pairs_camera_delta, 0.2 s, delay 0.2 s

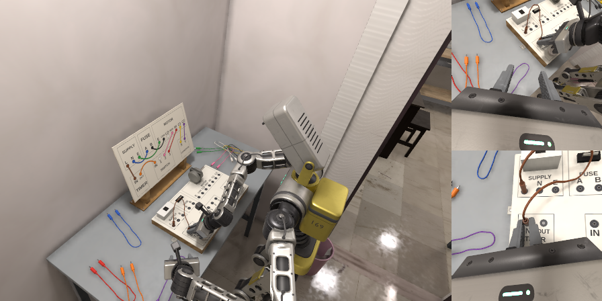R -155 350 1226, -70 41 59, 29 -58 76, 11. L -162 386 994, -20 4 98, 98 -1 20, 52. Base. Camera 1960, 12 -76 -63

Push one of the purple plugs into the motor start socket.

R: position x=+4 y=-8 z=-7 rotation rx=-0.6 ry=+0.3 rz=-0.5 grip=+15 | L: position x=-18 y=+25 z=-5 rotation rx=-24.2 ry=+3.6 rz=-0.1 grip=-16
